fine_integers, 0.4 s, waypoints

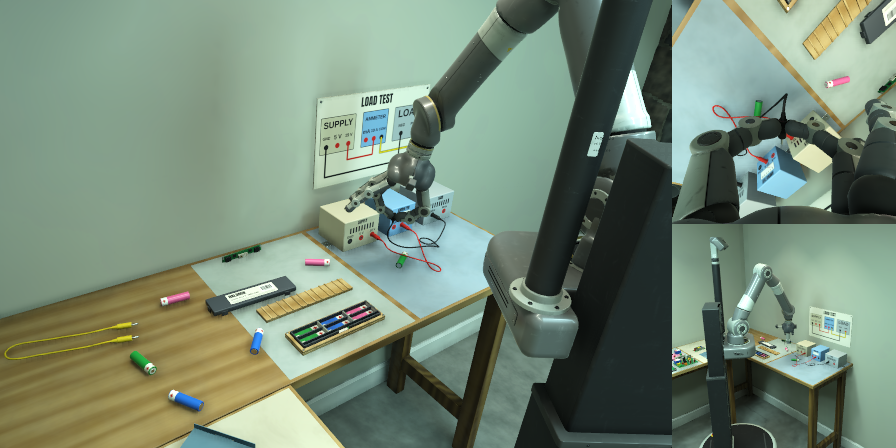R 451 307 160, 5 21 -98, 21 95 22, 4, tips 0 -16 158, 30 110 168, 0 12 161, -30 109 169. Base. Camera -712 508 753, 88 -5 -47, -2 -100 6
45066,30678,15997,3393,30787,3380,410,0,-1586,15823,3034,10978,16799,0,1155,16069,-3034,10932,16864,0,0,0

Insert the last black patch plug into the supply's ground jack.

47852,34305,8660,-5197,31139,4888,0,0,-1285,15624,3034,10984,16793,0,749,15859,-3034,10905,16899,0,0,0
